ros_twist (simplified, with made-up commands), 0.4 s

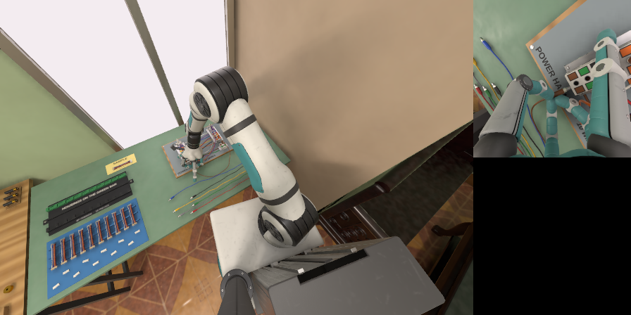R 494 274 30, -22 28 -93, 28 -90 -34, 3, tips 0 -9 132, 100 -32 140, 7 10 133, -5 5 132, -89 -29 145. Base. Camera 8 168 832, 50 -16 -85, -29 -96 0

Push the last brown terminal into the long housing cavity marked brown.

twist: {linear: {x: 0.015, y: 0.003, z: 0.029}, angular: {x: 0.00, y: 0.00, z: 0.00}}
gripper: {position: 0.000}
thumb: {thumb_x: 0.000, thumb_y: 0.003, thumb_z: -0.003}
index: {index_x: 0.000, index_y: 0.000, index_z: 0.000}
middle: {middle_x: -0.002, middle_y: -0.003, middle_z: -0.003}
ring: {ring_x: 0.001, ring_y: -0.003, ring_z: -0.002}
little: {little_x: 0.000, little_y: 0.000, little_z: 0.000}
cmd_vel: {linear: {x: 0.000, y: 0.000}, angular: {z: 0.000}}
